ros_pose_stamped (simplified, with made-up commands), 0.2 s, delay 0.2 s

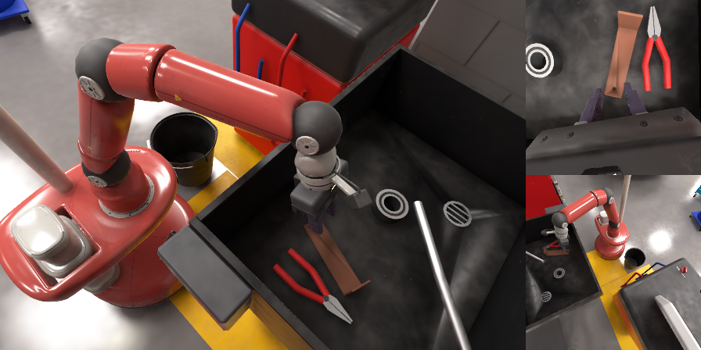R 265 -524 787, 3 -35 -94, -100 -8 0, 38. Camera -9 -565 1331, 41 30 -86, 68 -73 7
pose: {position: {x: 0.2651, y: -0.5236, z: 0.7868}, orientation: {x: 0.725, y: -0.666, z: 0.130, w: 0.122}}
gripper: {position: 0.0382}

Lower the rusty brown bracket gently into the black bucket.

pose: {position: {x: 0.2493, y: -0.5726, z: 0.7914}, orientation: {x: 0.653, y: -0.727, z: 0.137, w: 0.162}}
gripper: {position: 0.0702}
